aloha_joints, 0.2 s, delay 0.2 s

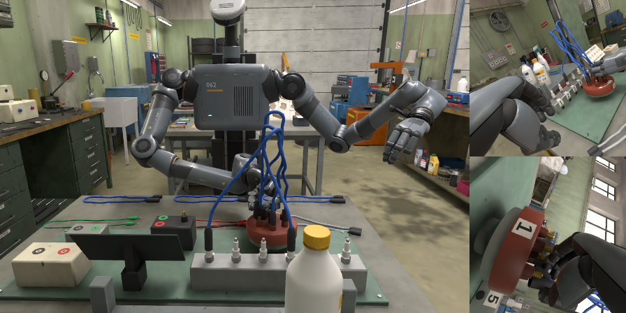R joints 41 21 -80 93 -47 -61 25, 553 111 125, 94 -27 -22, 31 94 15, 21, tips 12 28 123, 25 68 125, 6 65 125, -14 43 56. L joints -6 40 48 111 94 -95 -29, 422 471 222, 17 -39 -90, -82 45 -35, 24, tips 17 -27 124, 25 -67 124, 6 -67 124, -13 -40 67. Torso joints 658. Base. Camera 1281 107 473, -96 -8 -28, -8 100 -1
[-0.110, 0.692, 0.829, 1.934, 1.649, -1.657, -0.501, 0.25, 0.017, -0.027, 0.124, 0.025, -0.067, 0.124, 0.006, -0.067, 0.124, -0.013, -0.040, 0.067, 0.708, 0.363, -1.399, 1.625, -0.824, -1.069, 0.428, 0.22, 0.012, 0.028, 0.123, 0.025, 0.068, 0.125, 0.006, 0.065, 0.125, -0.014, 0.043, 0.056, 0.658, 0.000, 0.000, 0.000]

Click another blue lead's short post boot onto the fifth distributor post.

[-0.109, 0.691, 0.828, 1.933, 1.648, -1.656, -0.502, 0.25, 0.017, -0.027, 0.124, 0.025, -0.067, 0.124, 0.006, -0.067, 0.124, -0.013, -0.040, 0.067, 0.709, 0.363, -1.399, 1.622, -0.826, -1.068, 0.430, 0.25, 0.017, 0.027, 0.123, 0.025, 0.067, 0.124, 0.006, 0.067, 0.124, -0.013, 0.041, 0.066, 0.658, 0.000, 0.000, 0.000]
